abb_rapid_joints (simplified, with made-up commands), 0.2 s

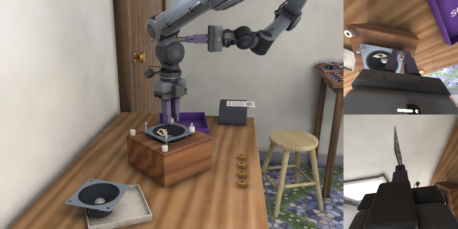R joints 20 43 -75 116 51 -18 117, 505 -99 345, 95 32 0, 0 0 -100, 1. L joints 66 32 -94 77 -69 -16 -83, 499 208 137, 0 0 -100, -58 -82 0, 24. Torso joints 608. Base. Camera 219 1211 508, 25 -91 -33, -97 -26 -2
T_ROB_R: MoveAbsJ [20.4,43.0,-75.5,115.7,51.5,-17.9,116.9], v10, fine, tool0;
T_ROB_R: g_MoveTo 1.1;
T_ROB_L: MoveAbsJ [66.3,32.4,-93.9,77.2,-68.8,-15.7,-82.7], v10, fine, tool0;
T_ROB_L: g_MoveTo 23.8;
Set_torso [608.3];
Set_base [0.0,0.0,0.0];

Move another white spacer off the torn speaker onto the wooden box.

T_ROB_R: MoveAbsJ [20.4,43.0,-75.5,115.6,51.5,-17.8,116.9], v10, fine, tool0;
T_ROB_R: g_MoveTo 0.4;
T_ROB_L: g_MoveTo 0.4;
